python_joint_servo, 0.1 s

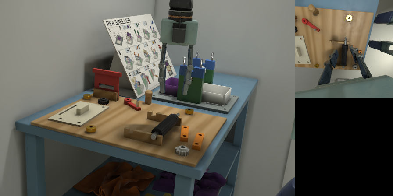R joints -9 16 2 121 -1 44 83, 419 74 991, 0 0 -100, -95 -32 0, 48. Torso joints 390. Base. Camera 116 995 1262, 36 -88 -31, -91 -40 6
arm.servo_j([-0.156, 0.278, 0.036, 2.106, -0.015, 0.761, 1.441])
arm.gripper.move(0.048)
torso.move(0.390)
base.move(0.000, 0.000, 0.000)

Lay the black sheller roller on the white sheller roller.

arm.servo_j([-0.229, 0.319, 0.063, 2.105, -0.019, 0.715, 1.761])
